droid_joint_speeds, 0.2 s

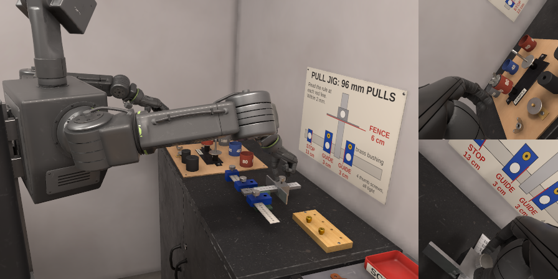R joints 101 30 -119 83 64 -59 84, 648 -173 91, -1 -1 -100, 95 -31 -1, 9, tips 11 24 105, 14 53 106, 6 38 58, -8 34 53, -17 34 47. L joints 99 90 -104 118 61 -37 18, 513 380 160, 32 12 -94, -90 36 -26, 53, tips 12 -6 104, 20 -72 105, 5 -72 106, -8 -34 56, -18 -33 50. Torso joints 769. Base. Camera -132 -866 561, 55 77 -33, 81 -58 2

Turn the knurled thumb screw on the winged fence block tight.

[0.00, 0.00, 0.00, 0.00, 0.00, 0.00, 0.00, 0.87, -0.004, -0.069, 0.015, -0.009, 0.065, 0.015, 0.000, 0.000, 0.000, 0.000, 0.000, 0.000, 0.000, 0.000, 0.000, 0.00, 0.00, 0.00, 0.00, 0.00, 0.00, 0.00, 0.34, 0.000, 0.000, 0.000, 0.000, 0.000, 0.000, 0.000, 0.000, 0.000, 0.000, 0.000, 0.000, 0.000, 0.000, 0.000, 0.000, 0.000, 0.000, 0.00]
